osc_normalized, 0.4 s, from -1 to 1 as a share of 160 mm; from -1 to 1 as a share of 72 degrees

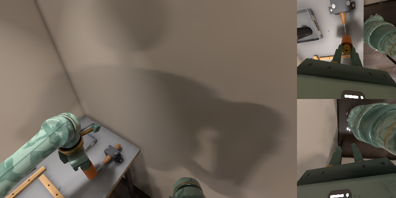R 214 -120 872, 1 0 -100, -94 34 -1, 33. L 368 209 989, 0 0 -100, -86 -51 0, 25. Base. Camera 112 -7 1517, 74 -6 -66, -8 -100 0

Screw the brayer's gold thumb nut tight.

[0.000, 0.000, 0.000, 0.000, 0.000, 0.000, 0.41, 0.001, -0.001, -0.001, 0.000, 0.001, -0.270, 0.99, 0.000, 0.000, 0.000]
